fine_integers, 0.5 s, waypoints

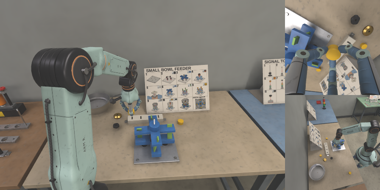R 409 -128 177, 12 -1 -99, 99 4 12, 27, tips 0 -20 146, 21 12 146, -18 11 145. Base. Camera -283 -193 718, 84 0 -54, -3 -100 -5
40921,-12825,17711,21093,22019,1180,2717,0,-1997,14559,2081,1164,14550,-1795,1079,14522,0,0,0

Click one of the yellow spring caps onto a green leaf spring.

32132,-16555,17157,21138,22054,1049,1270,0,597,13067,-950,-786,12451,1117,-697,12519,14,-7,0
